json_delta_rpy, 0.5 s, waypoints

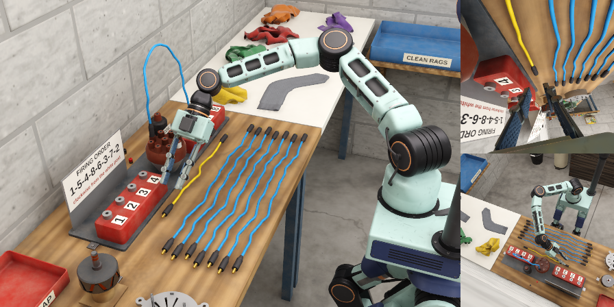R 623 138 93, 10 70 -71, -99 5 -10, 33. Base. Camera 52 1094 924, 32 -76 -56, -93 -38 -2

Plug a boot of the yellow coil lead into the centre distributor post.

{"arm": {"position": {"x": 8.5, "y": 8.4, "z": -32.5}, "rotation": {"roll": 5.8, "pitch": 5.2, "yaw": -5.3}}}
